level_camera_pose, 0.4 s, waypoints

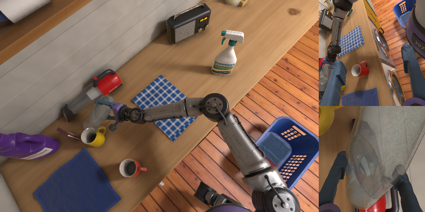R -354 779 295, -93 25 27, -7 -84 54, 82. L -106 519 -217, 47 60 64, 61 31 -73, 100. Camera 897, -9 93 36, 100 10 0
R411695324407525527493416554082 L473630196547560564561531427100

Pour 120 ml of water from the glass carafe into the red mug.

R403698325409528530492416553060 L474630196547560564561531427100
